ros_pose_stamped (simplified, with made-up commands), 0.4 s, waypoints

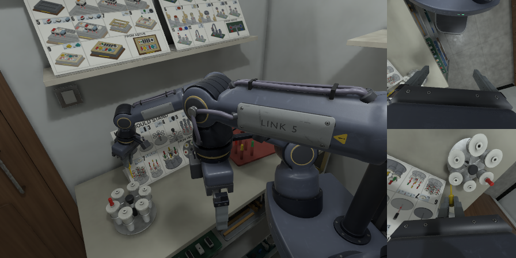R 661 -343 216, 22 -13 -97, 49 87 0, 11. L 377 24 376, 0 0 -100, 0 100 0, 110. Base. Camera 424 317 727, -5 -86 -51, -99 11 -9
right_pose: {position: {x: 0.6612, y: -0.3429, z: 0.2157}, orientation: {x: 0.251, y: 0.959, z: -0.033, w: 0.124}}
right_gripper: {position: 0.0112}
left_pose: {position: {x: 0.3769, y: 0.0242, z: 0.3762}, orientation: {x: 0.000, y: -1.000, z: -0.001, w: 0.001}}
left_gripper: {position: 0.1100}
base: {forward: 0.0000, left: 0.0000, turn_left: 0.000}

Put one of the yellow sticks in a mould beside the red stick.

right_pose: {position: {x: 0.7167, y: -0.2912, z: 0.2176}, orientation: {x: 0.250, y: 0.959, z: -0.032, w: 0.127}}
right_gripper: {position: 0.0002}
left_pose: {position: {x: 0.3770, y: 0.0246, z: 0.3761}, orientation: {x: 0.000, y: -1.000, z: 0.000, w: 0.001}}
